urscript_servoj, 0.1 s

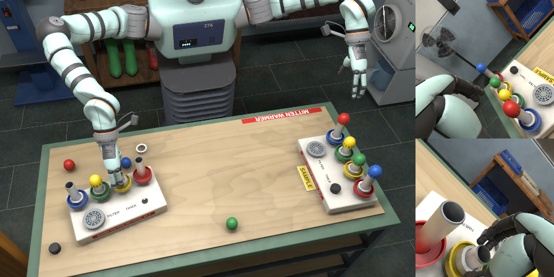R joints 120 78 -114 92 99 -53 64, 634 -327 963, 0 0 -100, 100 -8 0, 37, tips 12 14 104, 20 63 105, 5 65 106. L joints 118 95 -83 99 -111 85 -173, 553 361 1112, 0 0 -100, -100 0 0, 81, tips 13 10 103, 18 -89 104, 3 -90 105. Torso joints 172. Base. Camera 1205 -187 1806, -61 12 -79, 20 98 0
servoj([2.1017, 1.3536, -1.9871, 1.6071, 1.7247, -0.9211, 1.1141]) # right
rq_move(137) # right
set_thumb([0.012, 0.014, 0.104]) # right
set_index([0.020, 0.063, 0.105]) # right
set_middle([0.005, 0.065, 0.106]) # right
servoj([2.0656, 1.6575, -1.4502, 1.7279, -1.9418, 1.4914, -3.0141]) # left
rq_move(0) # left
set_thumb([0.013, 0.010, 0.103]) # left
set_index([0.018, -0.089, 0.104]) # left
set_middle([0.003, -0.090, 0.105]) # left
set_torso([0.172])
set_base([0.000, 0.000, 0.0000])

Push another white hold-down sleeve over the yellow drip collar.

servoj([2.1017, 1.3524, -1.9873, 1.6068, 1.7254, -0.9217, 1.1149]) # right
rq_move(157) # right
set_thumb([0.013, 0.018, 0.104]) # right
set_index([0.020, 0.060, 0.105]) # right
set_middle([0.005, 0.061, 0.106]) # right
set_base([0.000, 0.000, -0.0005])
